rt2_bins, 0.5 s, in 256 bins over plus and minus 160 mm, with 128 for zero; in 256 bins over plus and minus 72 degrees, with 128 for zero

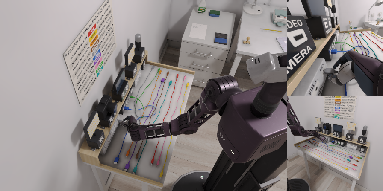R 384 -482 823, 52 -52 -68, -75 -66 -6, 11, tips 12 23 104, 12 56 105, 5 36 60, -9 34 53, -18 33 49. Base. Camera 555 289 2048, -22 -58 -78, -93 36 0

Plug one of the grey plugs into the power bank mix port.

0 120 133 126 133 139 142 222 128 128 128 128 128 128 128 128 129 128 127 129 128 128 129 128 128 128
